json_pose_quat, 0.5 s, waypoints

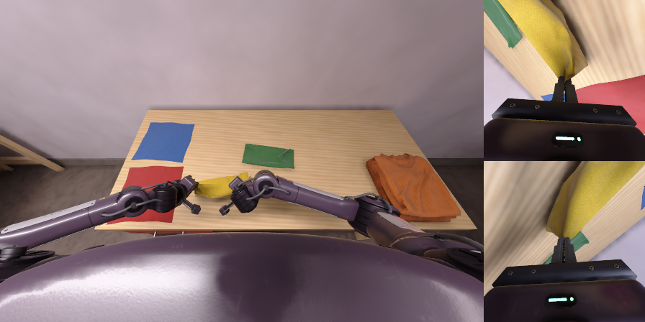R 388 -5 957, 52 1 -85, 60 71 38, 2. L 388 203 958, 52 -12 -84, -60 65 -47, 2. Base. Head 0 58. Camera 123 1 1594, 53 0 -85, 0 -100 0
{"right": {"position": [0.388, -0.005, 0.957], "rotation": [0.250, 0.367, 0.890, 0.108], "gripper": 0.002}, "left": {"position": [0.388, 0.203, 0.958], "rotation": [0.223, -0.385, 0.880, -0.167], "gripper": 0.002}, "base": [0.000, 0.000, 0.000], "head": [0.000, 1.014]}

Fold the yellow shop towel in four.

{"right": {"position": [0.362, -0.007, 0.932], "rotation": [0.238, 0.370, 0.893, 0.100], "gripper": 0.000}, "left": {"position": [0.360, 0.206, 0.933], "rotation": [0.213, -0.387, 0.882, -0.163], "gripper": 0.005}}
